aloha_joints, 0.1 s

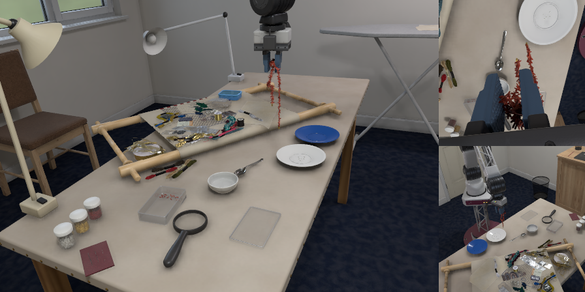R joints -23 17 18 86 0 59 60, 843 347 289, 0 0 -100, -60 -80 0, 19. Camera -68 787 540, 86 -25 -44, -31 -95 -7
[-0.399, 0.296, 0.313, 1.500, 0.002, 1.031, 1.047, 0.20]

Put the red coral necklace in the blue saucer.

[-0.335, 0.294, 0.315, 1.501, -0.002, 1.031, 0.986, 0.00]
